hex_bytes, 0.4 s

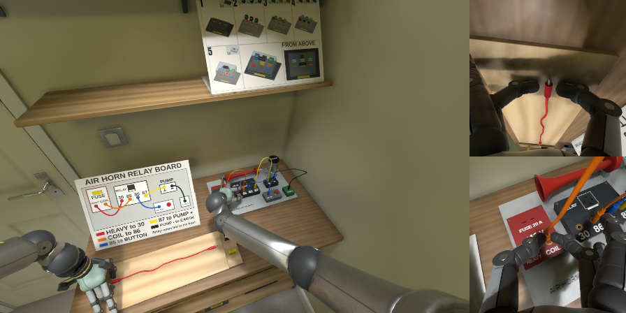R -47 720 593, 8 65 76, 100 -4 -7, 4, tips 0 -11 144, 23 77 145, 0 11 146, -23 78 145. L -427 781 232, 22 98 4, -35 4 94, 21, tips 0 20 128, 23 -99 132, 0 -18 131, -23 -102 129. Base. Camera 792, 0 64 77, 100 0 0

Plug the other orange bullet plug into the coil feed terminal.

7E68008178027F3802FFF800800800800800800800800800800800800800800800800800800D3880080480E800800800800800800800800800800800800
